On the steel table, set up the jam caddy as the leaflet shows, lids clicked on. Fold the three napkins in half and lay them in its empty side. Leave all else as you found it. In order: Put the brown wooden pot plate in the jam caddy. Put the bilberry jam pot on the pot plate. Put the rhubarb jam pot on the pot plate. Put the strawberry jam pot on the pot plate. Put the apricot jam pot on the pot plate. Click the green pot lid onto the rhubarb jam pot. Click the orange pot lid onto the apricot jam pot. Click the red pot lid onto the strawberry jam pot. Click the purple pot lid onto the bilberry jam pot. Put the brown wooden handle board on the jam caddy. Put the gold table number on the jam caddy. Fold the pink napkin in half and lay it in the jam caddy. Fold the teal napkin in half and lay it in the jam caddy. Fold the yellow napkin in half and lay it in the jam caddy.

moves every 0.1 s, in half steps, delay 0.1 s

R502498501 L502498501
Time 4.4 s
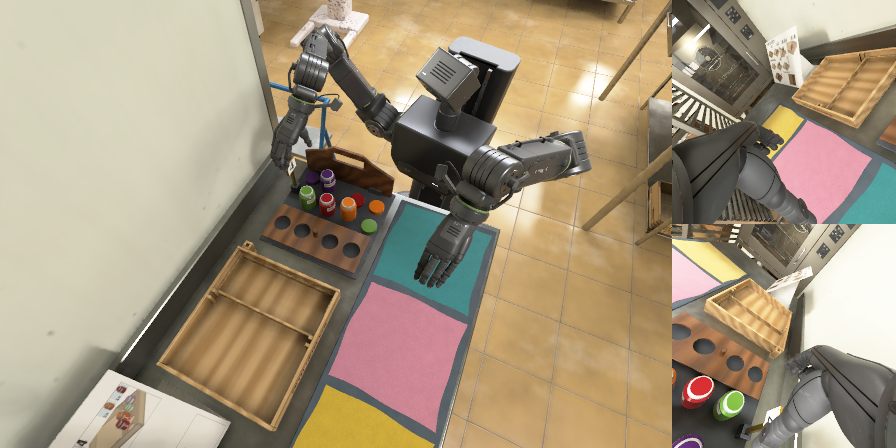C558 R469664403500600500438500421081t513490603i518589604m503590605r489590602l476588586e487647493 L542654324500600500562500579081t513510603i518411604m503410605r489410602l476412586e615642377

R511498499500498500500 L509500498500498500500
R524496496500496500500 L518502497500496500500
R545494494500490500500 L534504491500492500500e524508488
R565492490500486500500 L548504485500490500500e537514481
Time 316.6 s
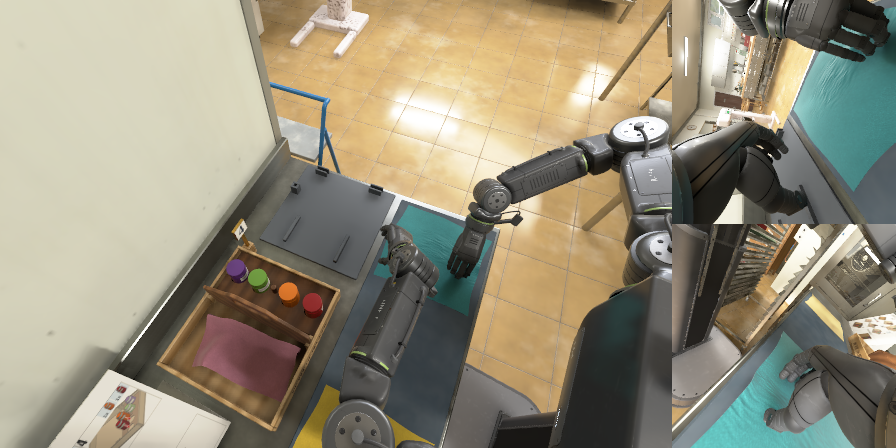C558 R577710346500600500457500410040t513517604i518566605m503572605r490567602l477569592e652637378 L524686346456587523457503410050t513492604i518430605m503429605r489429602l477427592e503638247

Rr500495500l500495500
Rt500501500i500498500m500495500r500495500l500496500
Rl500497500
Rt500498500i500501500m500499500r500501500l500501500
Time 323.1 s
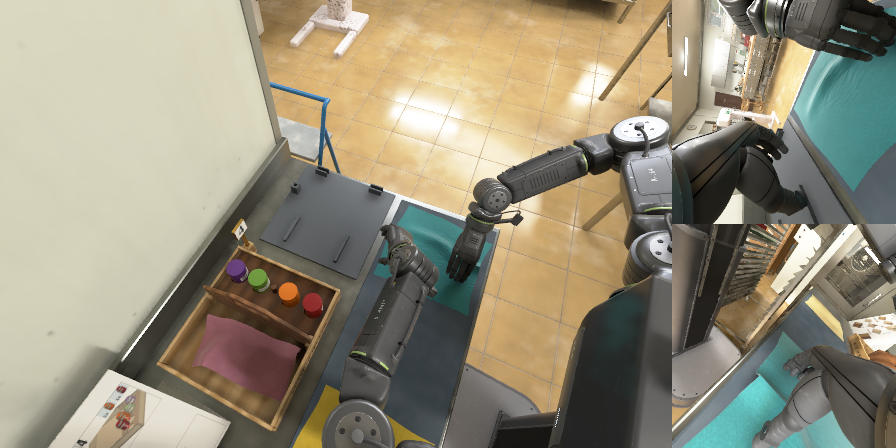C558 R577709346500600500457500410080t513493604i518585605m503586605r489586602l476585587e652637378 L524686346456587523457503410050t513492604i518430605m503429605r489429602l477427592e503638247

R499480496t500504501i500497501r500498500l500499501
R499480496t500501500i500497500m500498500
R500480494t500503500m500499500r500497500l500498501
R498482491t500507501i500497500m500498500r500495500l500496502
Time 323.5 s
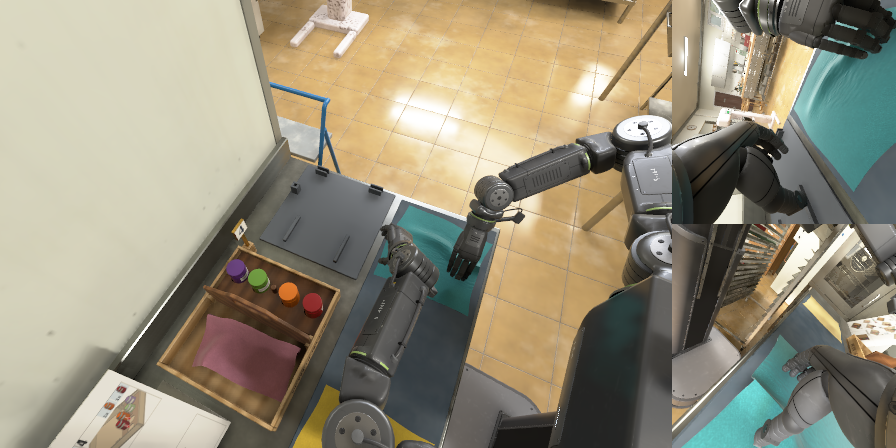C558 R577706346500600500457500410073t513497605i518581606m503584605r489584602l477583588e653636377 L524686346456587523457503410050t513492604i518430605m503429605r489429602l477427592e503638247

R496486491t500502500i500498500m500495500r500496500
R497492489t500502500m500499500r500494500l500496502
R497496489t500506500i500496500m500498500
R496496486t500501499m500496500l500496501
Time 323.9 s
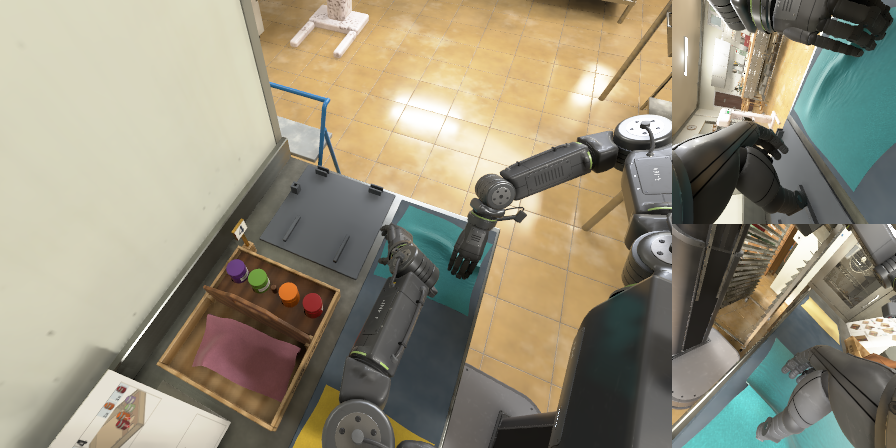C558 R576704344500600500457500410066t513501605i518579606m503581605r489578602l477579590e652636377 L524686346456587523457503410050t513492604i518430605m503429605r489429602l477427592e503638247

R495496488t500501499i500496500r500496500l500497501
R495496488t500501499i500496500m500495500r500495500l500496501
R497496489t500504500i500496500m500495500
R498496487t500505500i500496500m500495500r500495500l500495500
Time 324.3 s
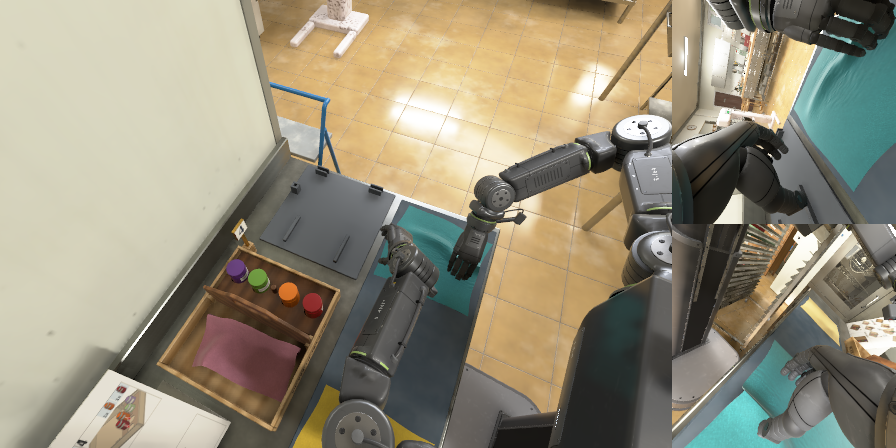C558 R575703343500600500457500410058t513504604i518574606m503576605r489573602l477574592e651636378 L524686346456587523457503410050t513492604i518430605m503429605r489429602l477427592e503638247

R498498487t500505500i500496500m500495500r500496500
R497500489t500504500i500496500m500495500
R498508491t500502500i500499500m500499500
R500514494t500508500i500496500m500498500
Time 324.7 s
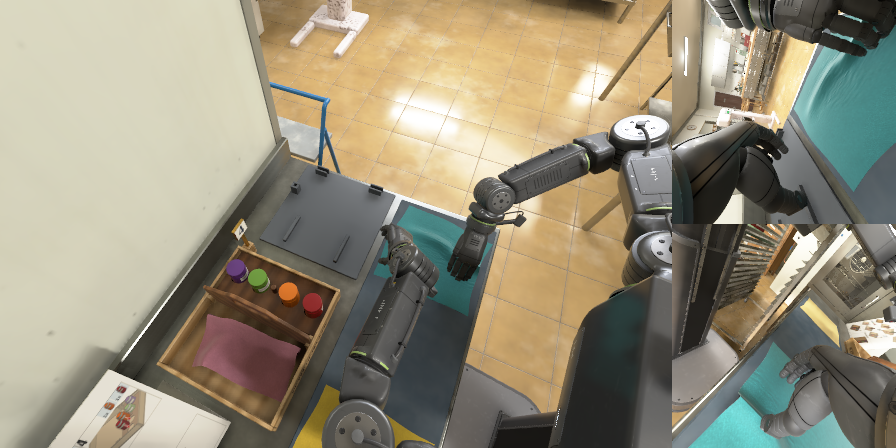C558 R575703341500600500457500410047t513510604i518569606m503570605r489569602l477570592e651637378 L524686346456587523457503410050t513492604i518430605m503429605r489429602l477427592e503638247

R501518498t500501500i500499500
R503518503t500508499i500495499m500497499
R505516506t500498500i500501500m500498500
R506516508i500501500m500499500
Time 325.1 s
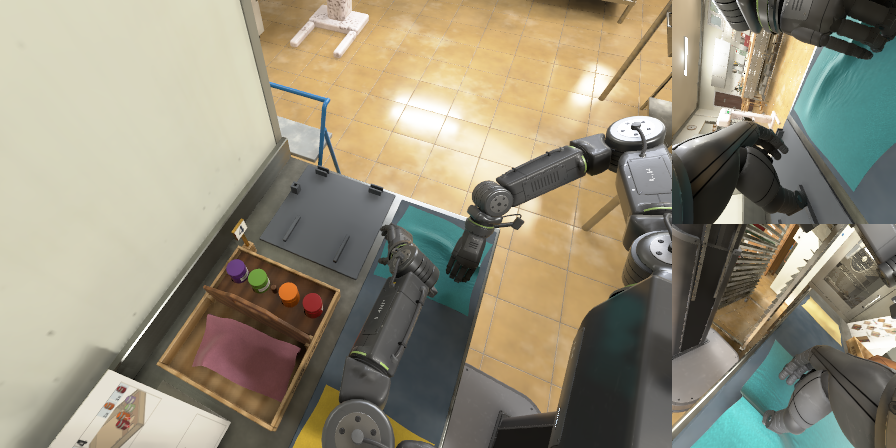C558 R575707341500600500457500410039t513515604i518566605m503568605r489569602l477570592e650637378 L524686346456587523457503410050t513492604i518430605m503429605r489429602l477427592e503638247

R507512512t500496500
R508508515
R509504513
R507502512
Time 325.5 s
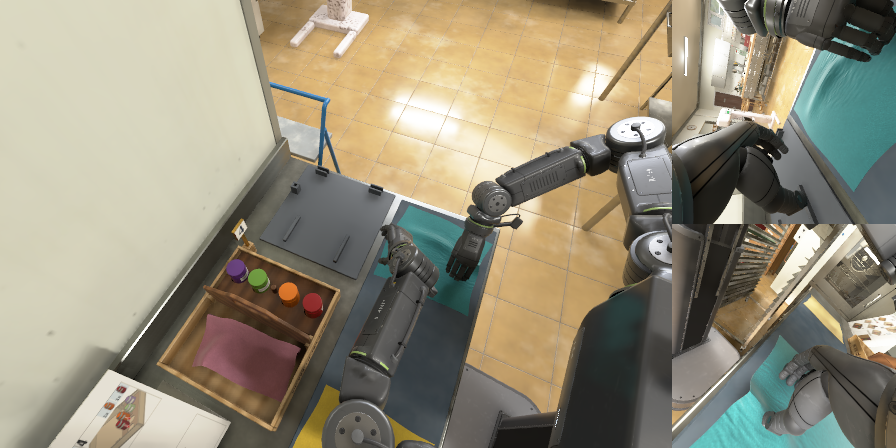C558 R576709344500600500457500410043t513511604i518568605m503568605r489569602l477570592e651637378 L524686346456587523457503410050t513492604i518430605m503429605r489429602l477427592e503638247

R506500508
R505500506
hold
hold
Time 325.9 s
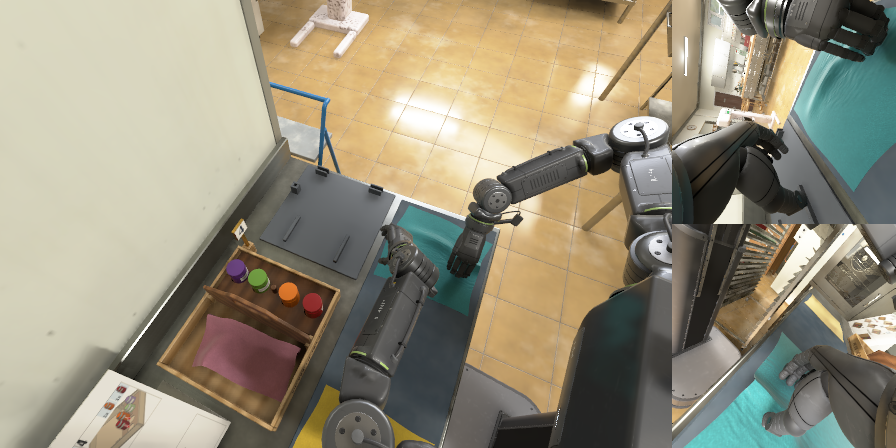C558 R577709346500600500457500410044t513511604i518568605m503568605r489569602l477570592e652637378 L524686346456587523457503410050t513492604i518430605m503429605r489429602l477427592e503638247

hold
R501494498t500499500i500501500m500501500r500501500l500501500
R501486496t500497500i500503500m500503500r500502500l500502500
R499478496t500496500m500504500r500503500l501502500
R499474496t500498500m500502500r500502500l500502500
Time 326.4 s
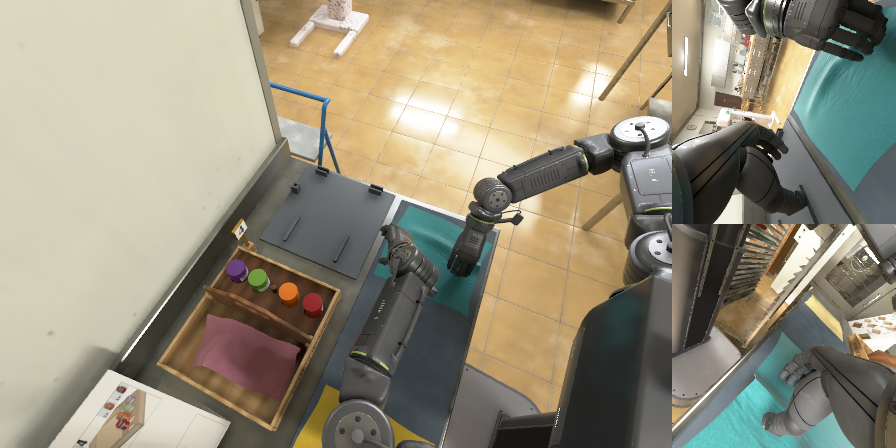C558 R577708346500600500457500410047t513510604i518569605m503569605r489570602l476571592e652637377 L524686346456587523457503410050t513492604i518430605m503429605r489429602l477427592e503638247

R498472493t500496500i500504500m500504500r500504500l501502500
R497474489t500498500i500502500m500502500r500502500l500502500
R492478479t500494500i500506500m500505500r500505500l500505499
R487484467t500498500i500502500m500502500r500502500l500500501
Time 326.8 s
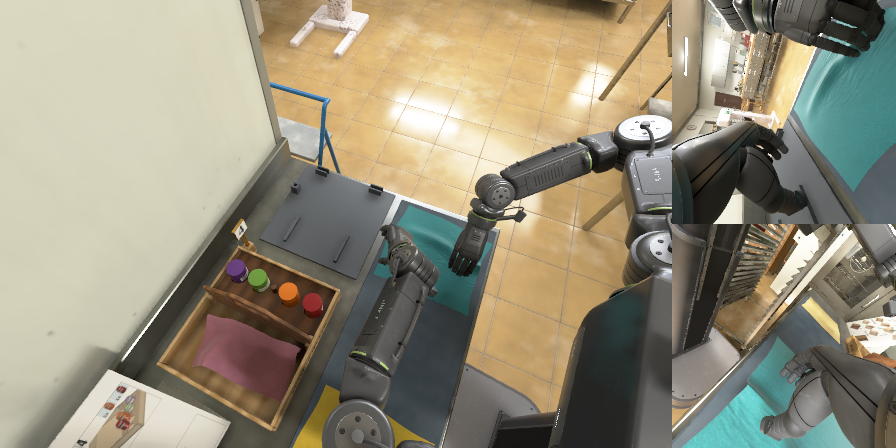C558 R576704345500600500457500410054t513506604i518573605m503573605r489573602l477574592e653636377 L524686346456587523457503410050t513492604i518430605m503429605r489429602l477427592e503638247

R483492460t500494500i500506500m500506500r500506500l500504499
R482496455t500498500i500502500m500502500r500502500l500502499
R482498455t500493500i500506500m500506500r500506500l500507497e468506510
R482498455t500498500i500502500m500502500r500502500l500503499
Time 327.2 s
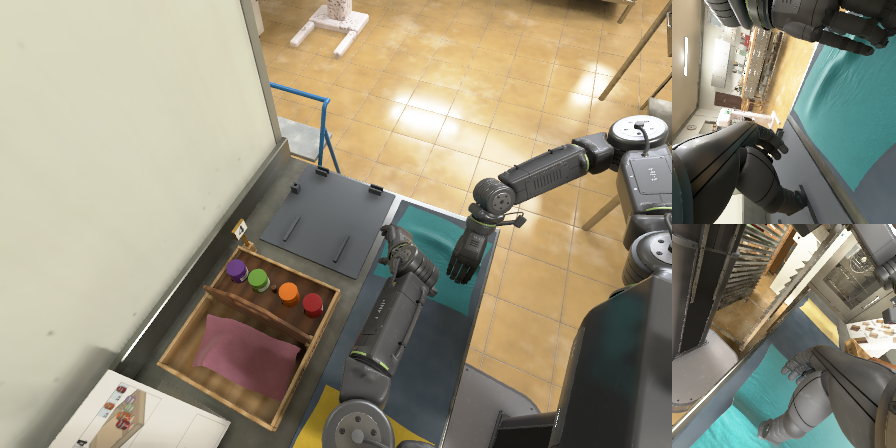C558 R573702339500600500457500410063t512502604i518578606m503577605r489578602l477578591e649637379 L524686346456587523457503410050t513492604i518430605m503429605r489429602l477427592e503638247

R482498455t500493500i500506500m500507500r500507500l500506497
R480498455t500498500i500502500m500502500r500502500l500501499
R480498453t500494499i500506499m500507500r500507500l500505498
R480498453t500498500i500502500m500503500r500502500l500503498
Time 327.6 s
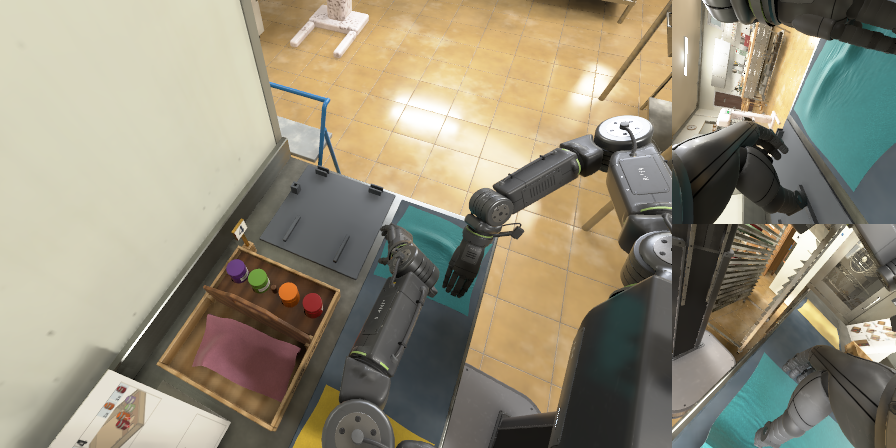C558 R570702331501600500457500410074t512496604i518583606m503583605r489583603l477581589e642639380 L524686346456587523457503410050t513492604i518430605m503429605r489429602l477427592e503638247

R480500453t500494499i500506499m500506500r500506499l499506497
R480504453l499505497
R480510453
R482518455
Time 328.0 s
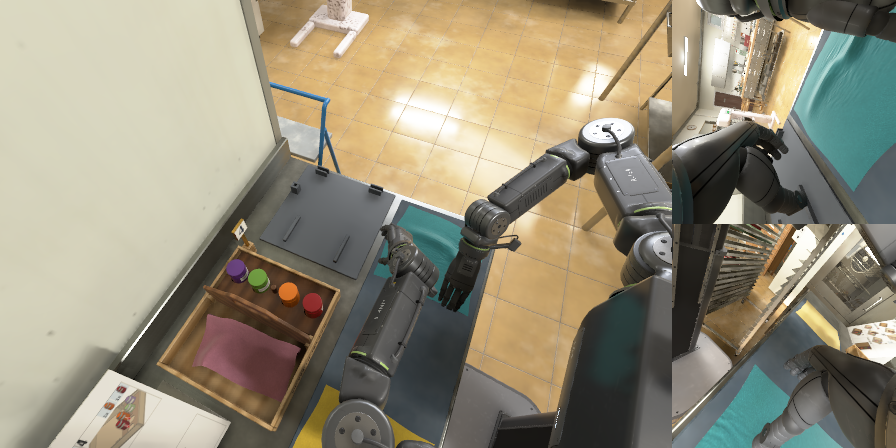C558 R567703324500600500457500410081t512490603i518588605m503589605r489589602l477586587e635641381 L524686346456587523457503410050t513492604i518430605m503429605r489429602l477427592e503638247

R485526465
R491530474
R496526486
R500520492
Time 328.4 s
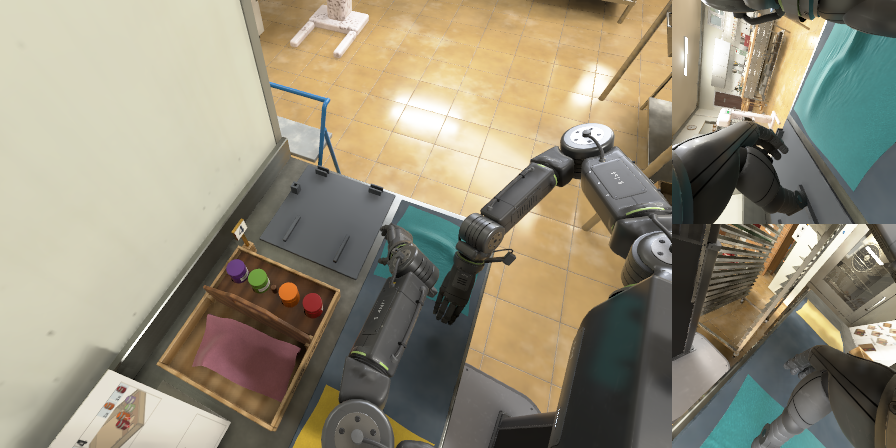C558 R564707319501600500457500410081t512489603i518588605m503589605r489590602l477585587e630645381 L524686346456587523457503410050t513492604i518430605m503429605r489429602l477427592e503638247

R501512496
hold
hold
hold
